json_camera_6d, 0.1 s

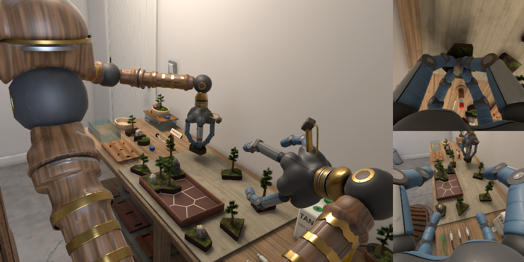R 179 90 744, -36 -4 93, 70 64 30, 132, tips 0 -76 179, 75 0 179, 0 76 179, -75 0 179. L 12 55 1429, -6 93 37, 2 38 -93, 20, tips 0 19 179, 20 -1 179, -1 -20 179, -19 0 179. Base. Camera 690, 6 -92 -38
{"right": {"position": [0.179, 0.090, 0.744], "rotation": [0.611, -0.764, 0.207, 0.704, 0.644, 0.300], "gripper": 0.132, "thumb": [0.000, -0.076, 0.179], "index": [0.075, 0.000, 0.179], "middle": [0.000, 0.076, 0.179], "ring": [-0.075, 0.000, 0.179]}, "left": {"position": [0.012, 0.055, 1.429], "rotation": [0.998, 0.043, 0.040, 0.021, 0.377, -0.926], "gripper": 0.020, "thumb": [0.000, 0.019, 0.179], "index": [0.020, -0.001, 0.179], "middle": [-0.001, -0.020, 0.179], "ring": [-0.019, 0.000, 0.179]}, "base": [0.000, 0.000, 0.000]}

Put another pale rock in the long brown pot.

{"right": {"position": [0.179, 0.089, 0.744], "rotation": [0.611, -0.764, 0.207, 0.704, 0.644, 0.300], "gripper": 0.133, "thumb": [0.000, -0.076, 0.179], "index": [0.076, 0.000, 0.179], "middle": [0.000, 0.076, 0.179], "ring": [-0.076, 0.000, 0.179]}, "left": {"position": [0.012, 0.038, 1.421], "rotation": [0.997, 0.071, -0.024, -0.049, 0.372, -0.927], "gripper": 0.005, "thumb": [0.000, 0.011, 0.175], "index": [0.006, -0.001, 0.172], "middle": [0.001, -0.007, 0.172], "ring": [-0.009, 0.000, 0.173]}, "base": [0.000, 0.000, 0.000]}
